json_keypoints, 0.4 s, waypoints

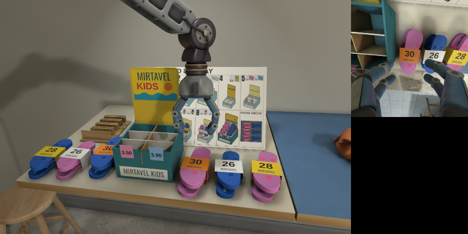R 884 -155 162, -10 -11 -99, 79 -61 -1, 65, tips 19 -41 147, 18 40 146, -18 40 147, -18 -40 146. Base. Camera 514 -662 475, 47 78 -41, 85 -53 -4
{"arm": {"points": [896.6, -141.9, 280.7, 850.7, -128.8, 162.7, 918.1, -180.8, 161.4], "thumb": [18.8, -40.7, 146.9], "index": [18.4, 40.4, 146.4], "middle": [-18.4, 40.1, 146.8], "ring": [-18.4, -40.1, 146.3]}, "base": [0.0, 0.0, 0.000]}

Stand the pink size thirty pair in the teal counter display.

{"arm": {"points": [940.6, -117.5, 225.6, 897.7, -98.5, 107.1, 953.6, -163.2, 107.4], "thumb": [18.8, -40.9, 146.9], "index": [18.4, 40.8, 146.4], "middle": [-18.4, 40.9, 146.8], "ring": [-18.4, -40.4, 146.4]}}
